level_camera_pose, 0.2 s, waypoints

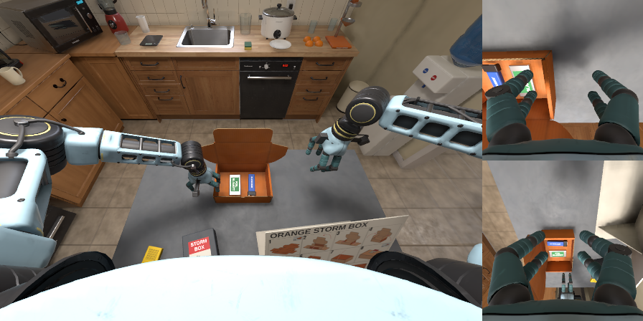R 251 451 290, -11 99 0, 0 0 -100, 49, tips 19 -33 130, 19 32 131, -19 32 131, -19 -32 131. L -147 618 273, 1 100 0, -100 1 3, 85, tips 19 51 131, 19 -51 131, -19 -50 131, -19 50 131. Base. Head 0 57. Camera 742, 0 84 54, 100 0 0
R563613322489599500500500400049t500500500i500500500m500500500r500500500 L463655318501600500400501503085t500500500i500500500m500500500r500500500 B500500500 E500500

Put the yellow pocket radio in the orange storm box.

R563613322489599501500500400049t500499500m500501500r500499500 L449656307500600499400500506086
